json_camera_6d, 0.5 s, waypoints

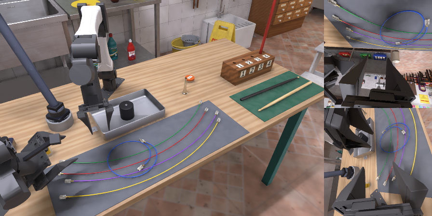R -271 116 705, 42 3 91, 56 78 -29, 75. L -198 67 785, 18 98 12, 95 -21 24, 50. Camera 695, 0 -77 -63
{"right": {"position": [-0.271, 0.116, 0.705], "rotation": [0.714, -0.628, -0.309, 0.558, 0.778, -0.289], "gripper": 0.075}, "left": {"position": [-0.198, 0.067, 0.785], "rotation": [-0.254, -0.067, 0.965, 0.950, -0.206, 0.235], "gripper": 0.050}}

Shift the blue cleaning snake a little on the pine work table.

{"right": {"position": [-0.271, 0.116, 0.705], "rotation": [0.714, -0.628, -0.309, 0.558, 0.778, -0.289], "gripper": 0.075}, "left": {"position": [-0.199, 0.053, 0.785], "rotation": [-0.273, -0.022, 0.962, 0.939, -0.225, 0.261], "gripper": 0.050}}
